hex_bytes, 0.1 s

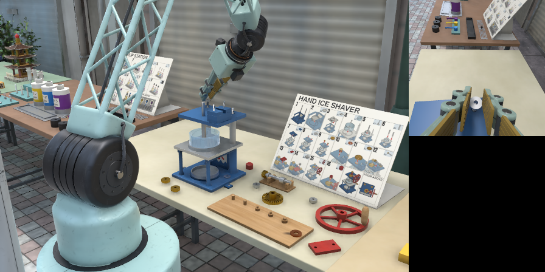R 3 396 1524, -40 70 59, 83 0 56, 23. Base. Camera 686, -1 35 94, 100 3 0

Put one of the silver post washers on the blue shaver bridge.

8027F78017F97EE802E66800800800
